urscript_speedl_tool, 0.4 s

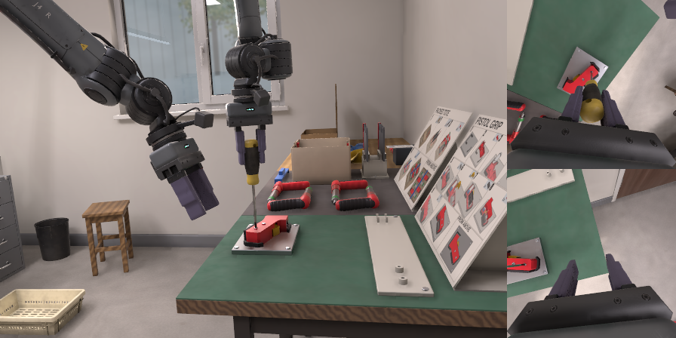R -101 193 749, 40 91 -12, -28 0 -96, 52. L -13 141 949, 0 100 0, -99 0 -16, 33. Base. Camera 350, -1 17 99, 100 6 0

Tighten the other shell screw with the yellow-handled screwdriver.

speedl(in_tool([0.000, 0.000, 0.000, 0.00, 0.00, 0.00]), a=5) # right
rq_move(113) # right
speedl(in_tool([0.001, 0.000, -0.011, -0.01, 0.00, -1.34]), a=5) # left
rq_move(254) # left
set_base([0.000, 0.000, 0.000])
